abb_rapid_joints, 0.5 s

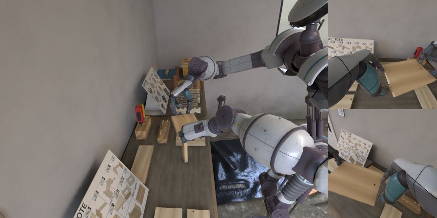R joints 71 38 -57 122 52 -82 64, 606 10 1128, -9 28 -95, 98 22 -2, 25, tips 20 26 153, 22 89 155, 9 54 91. L joints 71 80 -66 136 52 -48 91, 553 221 1122, 11 -57 -82, -98 -22 3, 36, tips 22 -17 153, 26 -93 155, 8 -54 93. Torso joints 545. Base. Camera 535 980 1704, 15 -86 -49, -99 -12 -9
T_ROB_R: MoveAbsJ [71.3,38.2,-56.6,122.5,51.7,-81.8,64.3], vmax, fine, tool0;
T_ROB_R: g_MoveTo 25.4;
T_ROB_R: Set_thumb [19.6,25.7,153.1];
T_ROB_R: Set_index [22.4,89.0,154.6];
T_ROB_R: Set_middle [8.7,54.0,90.8];
T_ROB_L: MoveAbsJ [70.8,80.1,-66.3,135.8,52.1,-48.3,91.4], vmax, fine, tool0;
T_ROB_L: g_MoveTo 35.8;
T_ROB_L: Set_thumb [21.9,-17.5,153.0];
T_ROB_L: Set_index [25.9,-92.9,155.4];
T_ROB_L: Set_middle [8.4,-54.4,93.0];
Set_torso [545.1];
Set_base [0.0,0.0,0.0];

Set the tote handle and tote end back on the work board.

T_ROB_R: MoveAbsJ [70.9,39.1,-56.1,122.4,52.2,-81.2,63.6], vmax, fine, tool0;
T_ROB_R: g_MoveTo 27.1;
T_ROB_R: Set_thumb [21.4,25.4,153.0];
T_ROB_R: Set_index [21.9,91.2,154.6];
T_ROB_R: Set_middle [8.7,54.0,92.8];
T_ROB_L: MoveAbsJ [70.7,80.1,-66.4,135.6,52.4,-47.7,90.9], vmax, fine, tool0;
T_ROB_L: g_MoveTo 37.3;
T_ROB_L: Set_thumb [21.7,-17.6,153.0];
T_ROB_L: Set_index [21.9,-97.8,154.6];
T_ROB_L: Set_middle [8.4,-54.5,92.7];
Set_base [-0.2,-0.2,0.0];
